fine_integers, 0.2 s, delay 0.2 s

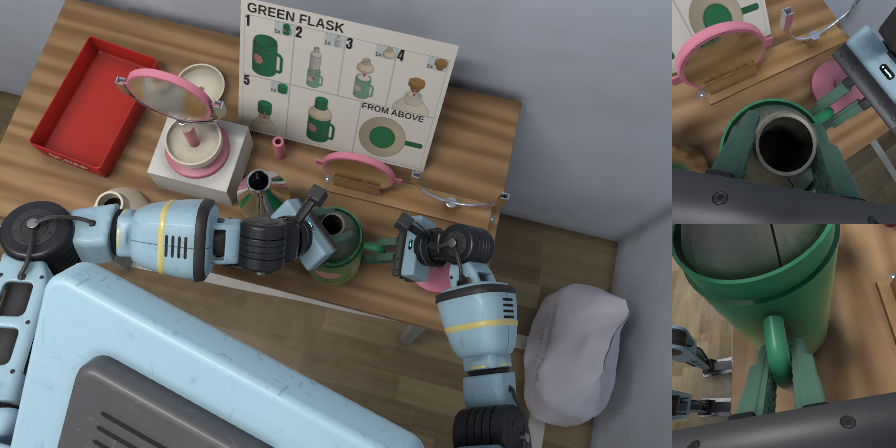R 515 -116 853, -6 72 -69, 100 8 0, 14. L 516 -42 961, 49 -42 -77, -65 -76 -1, 42. Base. Camera 205 -124 2024, 28 7 -96, 25 -97 0
51509,-11608,85271,-16663,-17947,-7138,1372,51591,-4220,96143,25791,-9610,9447,4239,0,0,0

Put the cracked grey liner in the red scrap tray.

51506,-11605,85271,-16662,-17930,-7110,48,51586,-4216,96946,25857,-9656,9404,3224,1,10,0
